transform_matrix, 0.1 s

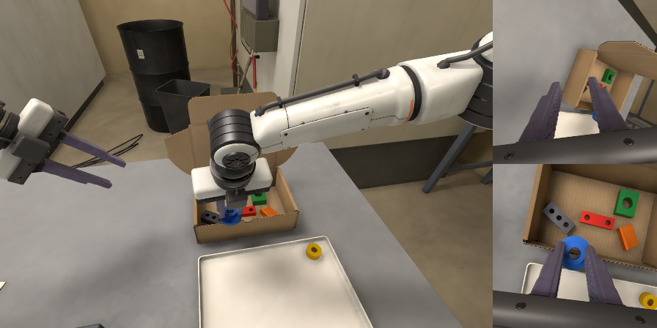R 491 -39 120, 33 2 -94, 7 -100 0, 29. L 561 199 207, 25 -56 -79, 49 -63 60, 40. Base. Head -10 40. Camera 154 -15 534, 76 -13 -64, -17 -98 0
right matrix: 0.942 0.067 0.330 0.491 0.065 -0.998 0.018 -0.039 0.330 0.004 -0.944 0.120; gripper: 0.029
left matrix: 0.837 0.487 0.248 0.561 0.534 -0.630 -0.564 0.199 -0.118 0.605 -0.788 0.207; gripper: 0.040
base: 0.000 0.000 0.000
head: -0.175 0.696

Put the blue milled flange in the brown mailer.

right matrix: 0.940 0.033 0.339 0.555 0.033 -0.999 0.005 -0.054 0.339 0.006 -0.941 0.118; gripper: 0.001
left matrix: 0.837 0.487 0.248 0.562 0.534 -0.630 -0.564 0.199 -0.119 0.605 -0.787 0.207
head: -0.174 0.695
